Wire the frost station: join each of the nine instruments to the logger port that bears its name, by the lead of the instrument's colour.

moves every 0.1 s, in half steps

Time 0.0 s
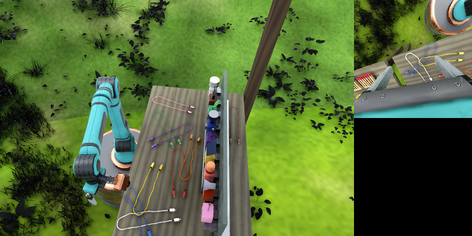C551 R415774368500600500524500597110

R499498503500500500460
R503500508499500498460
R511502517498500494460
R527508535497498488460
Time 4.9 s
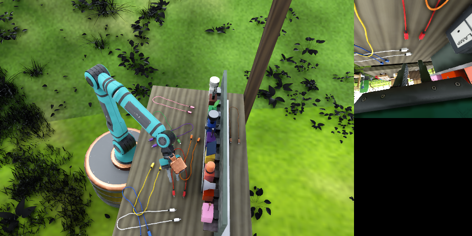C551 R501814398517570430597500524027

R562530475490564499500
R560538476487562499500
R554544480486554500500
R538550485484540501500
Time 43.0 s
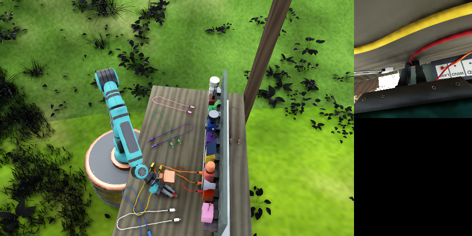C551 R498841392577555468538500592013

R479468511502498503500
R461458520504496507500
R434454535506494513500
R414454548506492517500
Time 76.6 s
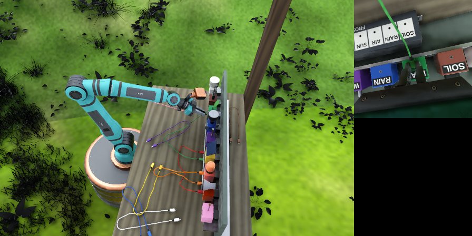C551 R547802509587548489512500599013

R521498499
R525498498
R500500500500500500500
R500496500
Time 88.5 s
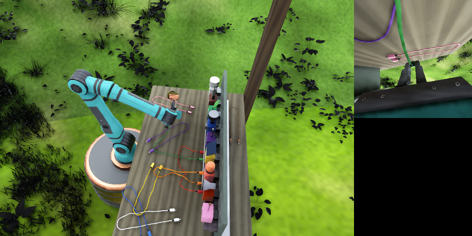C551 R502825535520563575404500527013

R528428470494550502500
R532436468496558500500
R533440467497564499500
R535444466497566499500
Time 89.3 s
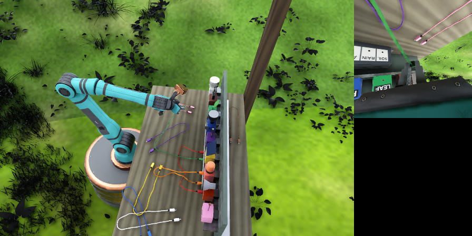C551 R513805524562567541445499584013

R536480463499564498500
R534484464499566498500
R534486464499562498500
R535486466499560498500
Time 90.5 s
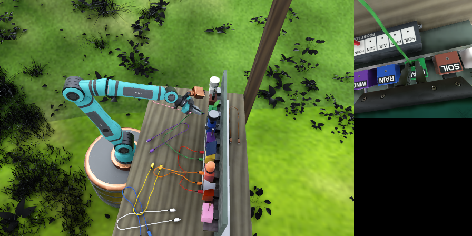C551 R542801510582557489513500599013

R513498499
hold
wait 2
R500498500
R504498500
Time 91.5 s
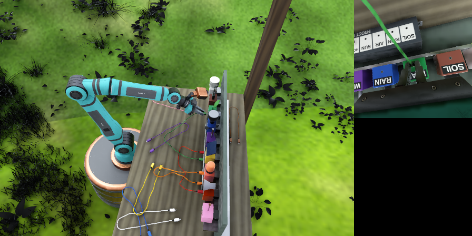C551 R546802509582556490512500599013

R513496499
R516498499
R519498497
R519500497
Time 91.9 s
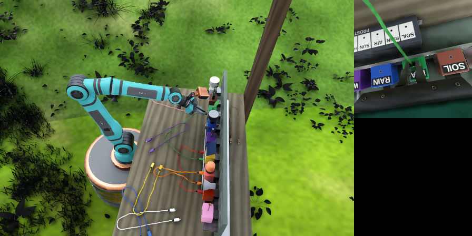C551 R547801509582557490512500599013

R522500498
R526500496
R524500497
R500500500500500500500
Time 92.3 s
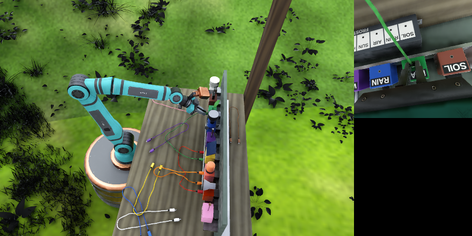C551 R548801509581558490512500599013

R502500499501500497500
hold
R502500499
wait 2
R498498501500500500500
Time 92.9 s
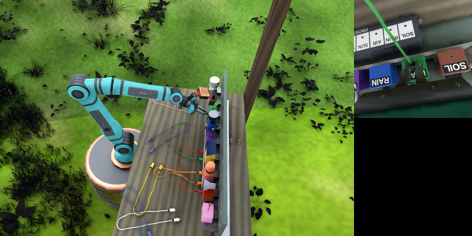C551 R548801509582557490512500599013

hold
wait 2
R497498499500500500515
hold
hold
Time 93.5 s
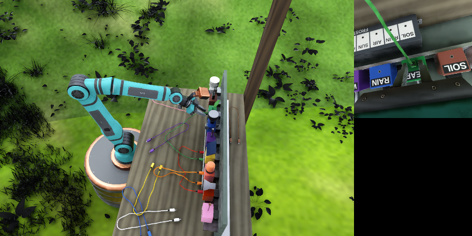C551 R548801509582557490512500599028

R498498501
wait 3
R496496500499500498500
R493492500
R481484500
R466476503501500502500
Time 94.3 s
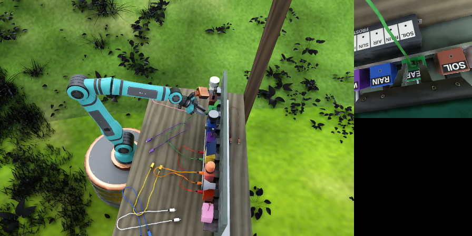C551 R547800509582557490512500599028

R445470507502500506500
R423470509501502513500
R409476506501506516500
R403484500502514518500
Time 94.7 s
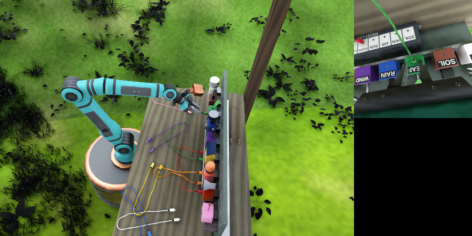C551 R536796510578561489513500599028

R408498490502526515500
R418508479502538511500
R428516465502552506500
R435520458501560502500
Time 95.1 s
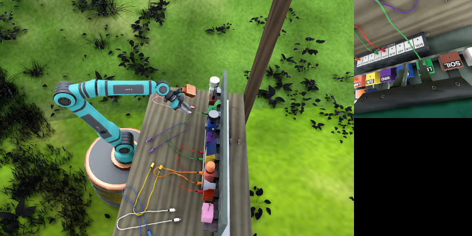C551 R521797507570567476533500594028

R439522453500566500500
R442524454497566499500
R441524452497568499500
R442524454497568499500
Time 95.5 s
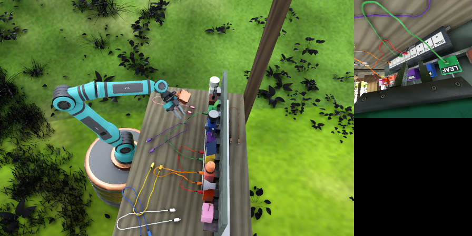C551 R510801499556567451566500575028

R442524454498568501500
R440526455498568501500
R440526455498566501500
R439526453498566501500
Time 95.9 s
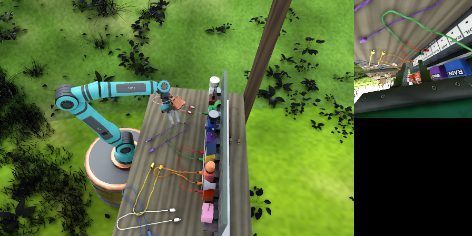C551 R500805491532566432591499542028

R440526455498566501500
R440526455498568501500
R439524456497568502500
R439524456498568504500
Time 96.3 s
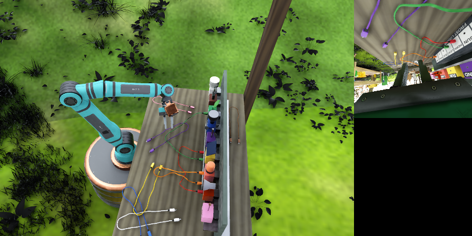C551 R489810483503566425600499504028

R439524456498568504500
R440524455499568503500
R440524455498568501500
R440524455498568501500
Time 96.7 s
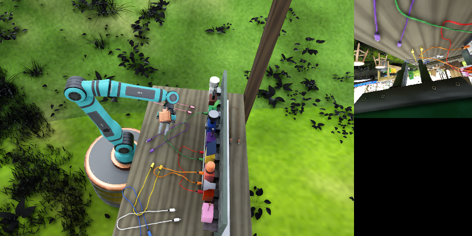C551 R479814475473565429593500464028

R440526458497566502500
R440526458498566504500
R445532462496560505500
R451538465495554508500
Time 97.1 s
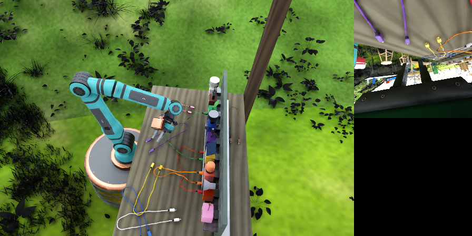C551 R469819468447563444572500431028

R464548473492540510500
R477554482490528514500
R487548491490514514500
R493538497493506512500
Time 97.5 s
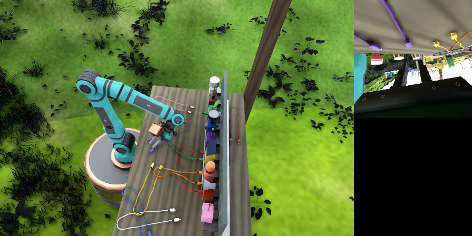C551 R464828464432556453557500418028

R496522500
hold
R498502501498500501500
hold
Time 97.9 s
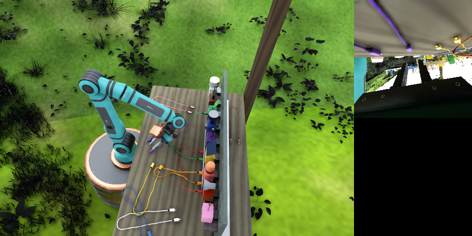C551 R463831464430554452557501418028

hold
hold
hold
R498504501502496499500
R498512501501492497500
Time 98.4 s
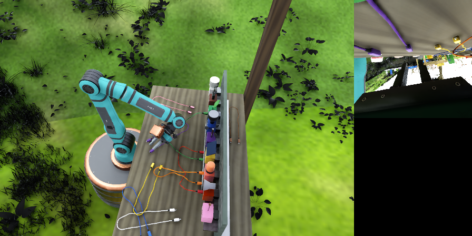C551 R463831464431553452557501418028

R498526501501488497500
R498538501501486497500
R498542501501488497500
R497540502502492499500
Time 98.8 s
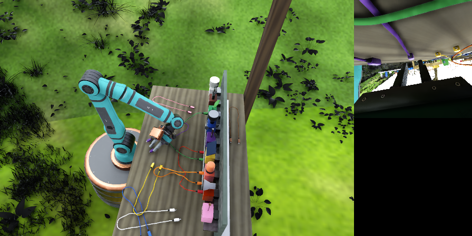C551 R463838464435554447563500423028

R498530501
R498522501
hold
hold
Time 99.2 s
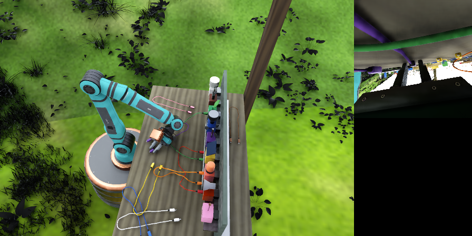C551 R463842464436555446564500423028

hold
R498498501500498500472
hold
hold
hold
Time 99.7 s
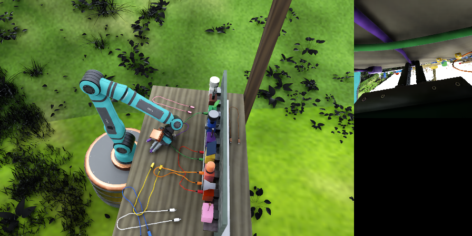C551 R463842464436555446565500424013

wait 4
R500498500
hold
hold
hold
R498490501
R498478501501500497500
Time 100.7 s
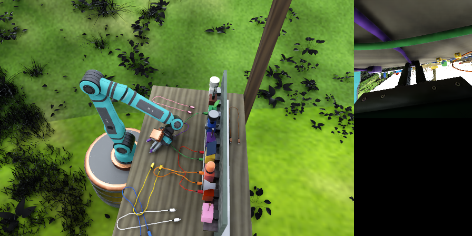C551 R464841464436555446565500424013

R498456501504500495500
R497434499506500491500
R498416497510492489500
R498408489512484485500
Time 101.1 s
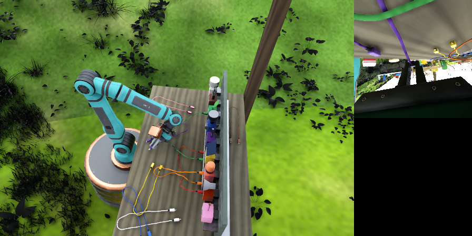C551 R464830464440560447566500425013

R498414482514468484500
R497426473515456486500
R497440469514444489500
R496448464512438490500
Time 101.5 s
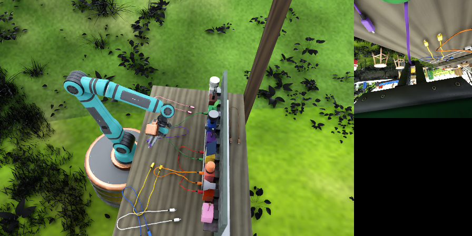C551 R463817460460570440584501445013

R496452464513434491500
R496452464512432492500
R498452463513432494500
R498454463514432496500
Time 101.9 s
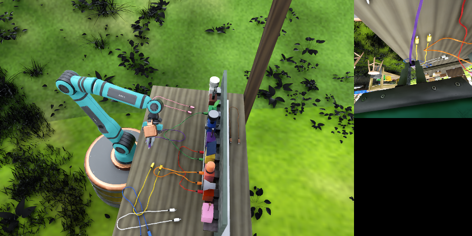C551 R463809453488576436598501483013

R500456462515432498500
R504460462512432500500
R519470462506432498500
R535484459503432498500
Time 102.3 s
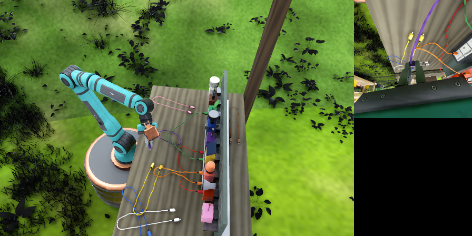C551 R464803447513581443597501523013

R559504455498432497500
R576520452494432494500
R591534449490432492500
R596540450489432490500
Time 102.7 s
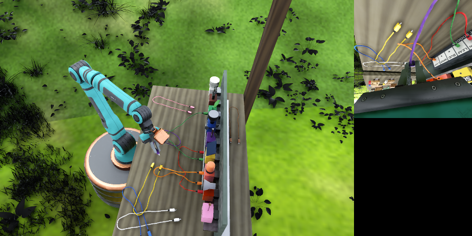C551 R477806439538578451580500561013

R595540451491434489500
R593538453491438489500
R589536453492440488500
R587536454495442489500
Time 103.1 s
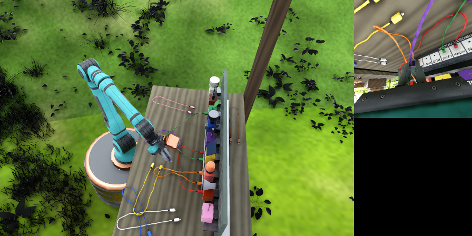C551 R493813431558573465551501586013

R587536454496442486500
R592538455496442486500
R597542459494450483500
R602546466494460480500
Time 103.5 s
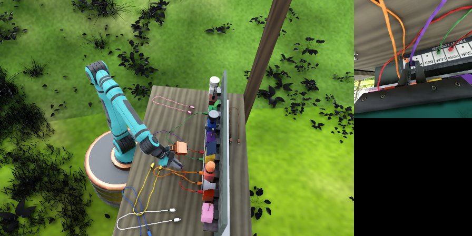C551 R510820423572567484521500598013

R603548475497474476500
R598548483497486476500
R588548489498494478500
R569546494496500483500
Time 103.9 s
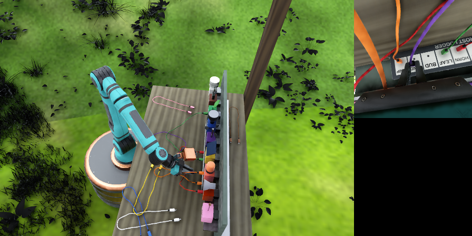C551 R527828419582556490512500599013

R550538497498500489500
R529528501
R513514501
hold
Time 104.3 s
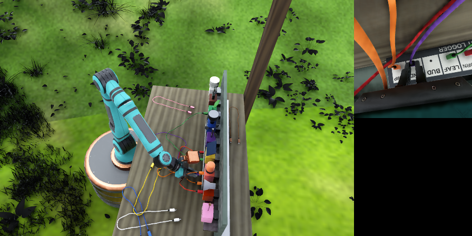C551 R532833419584554489512500599013

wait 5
R499498503
hold
hold
R501496502
R506496501501500497500
R510498501
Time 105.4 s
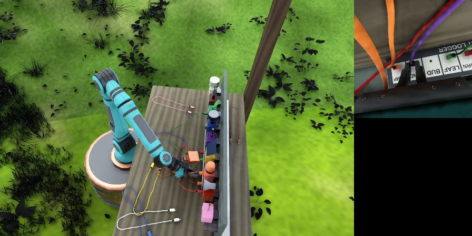C551 R533833419584554489512500599013

R512498500
R512498500
R512496500
R512498500
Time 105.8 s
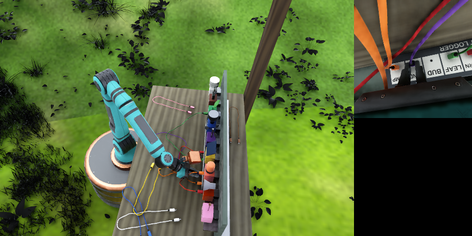C551 R535834419584553490512500599013

R512498500
R514498500
R516498499
R518498498
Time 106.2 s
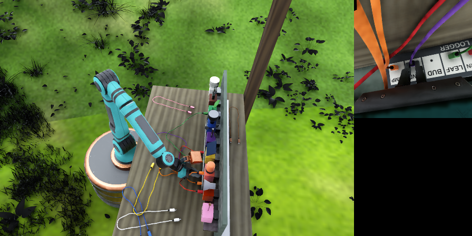C551 R536834419584554490512500599013

R522498498
R522498498
hold
R498498501499500498500
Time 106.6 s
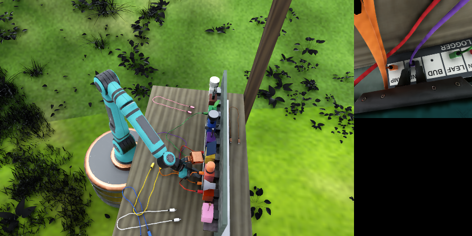C551 R537834418584554490512500599013

hold
hold
hold
R501498502
hold
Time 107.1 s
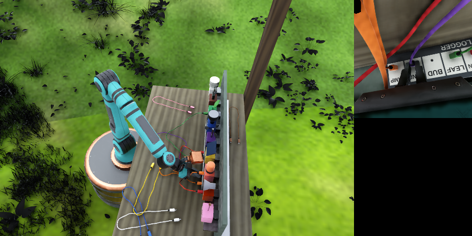C551 R537834418584553490512500599013

R501498502501500497515
hold
hold
hold
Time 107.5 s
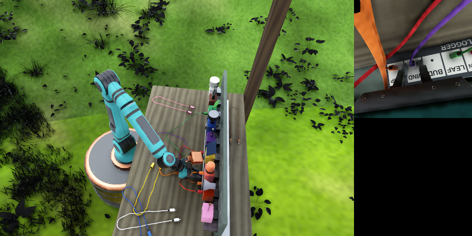C551 R538834418584553490512499599028

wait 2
R498496501
R494492502
R488486503
R473474506499502503500
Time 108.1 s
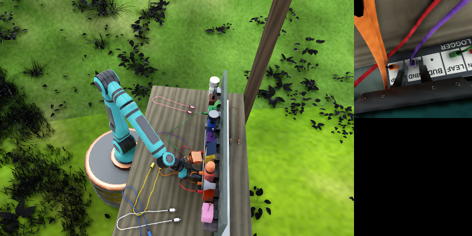C551 R537833418584553490512500599028

R458464508500502507500
R437452509501500513500
R422446512502500518500
R409444518502506522500
